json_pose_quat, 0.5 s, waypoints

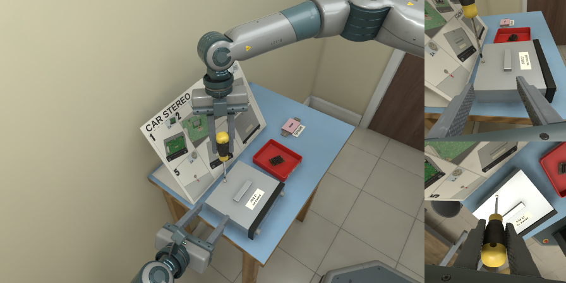R 687 34 215, -14 19 -97, -81 -58 0, 32. L 641 168 100, 9 -88 -47, -99 -10 0, 70. Base. Camera 406 423 815, 40 -50 -77, -82 -56 -7
{"right": {"position": [0.687, 0.034, 0.215], "rotation": [0.054, -0.883, 0.453, 0.108], "gripper": 0.032}, "left": {"position": [0.641, 0.168, 0.100], "rotation": [0.345, 0.636, -0.574, 0.383], "gripper": 0.070}, "base": [0.000, 0.000, 0.000]}

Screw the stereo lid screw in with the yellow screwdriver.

{"right": {"position": [0.689, 0.040, 0.220], "rotation": [-0.017, -0.986, -0.112, 0.122], "gripper": 0.000}, "left": {"position": [0.641, 0.168, 0.099]}}
